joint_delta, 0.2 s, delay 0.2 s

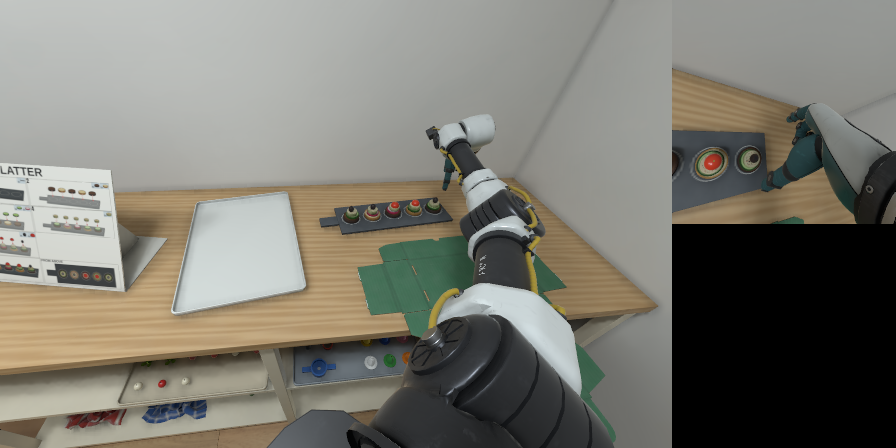R joints 28 74 45 46 -63 25, 309 -859 136, 0 1 -100, 42 -91 0, 70, tips 16 -11 124, 16 106 123, 6 44 74, -10 40 64, -21 39 59. Torso joints 338. Base. Head -46 40. Camera 69 -69 586, 50 -55 -67, -72 -69 3

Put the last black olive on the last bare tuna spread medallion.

R587468463335432641501t499499499i500500501m500500500r500500502l501500500 B500500500
